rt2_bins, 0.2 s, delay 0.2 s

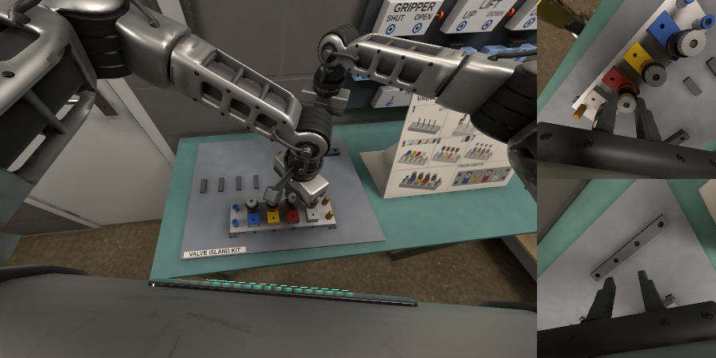R 530 -106 964, 0 0 -100, -30 -95 0, 34. L 315 -44 932, 0 0 -100, 77 64 0, 25. Base. Head 4 57. Camera 110 5 1329, 54 4 -84, 7 -100 0

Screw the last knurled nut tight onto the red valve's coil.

0 128 128 128 128 128 128 175 128 128 128 128 128 218 175 128 128 128 128 128
